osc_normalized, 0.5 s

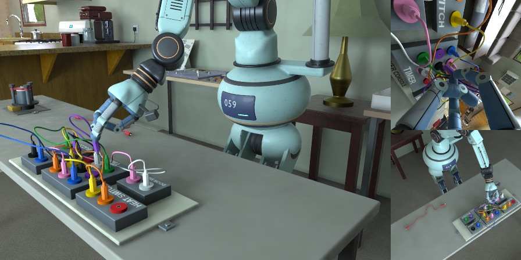R 616 47 837, 66 -25 -71, 63 -33 70, 13, tips 0 28 102, 6 0 142, -11 0 144. Base. Camera 977 729 1068, -67 -68 -28, -71 70 -1

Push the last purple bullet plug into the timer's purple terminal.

[0.086, -0.022, -0.158, -0.041, -0.008, -0.001, 0.78, 0.000, 0.000, 0.000, 0.000, 0.000, 0.000, 0.000, 0.000, 0.000, 0.000, 0.000, 0.000]
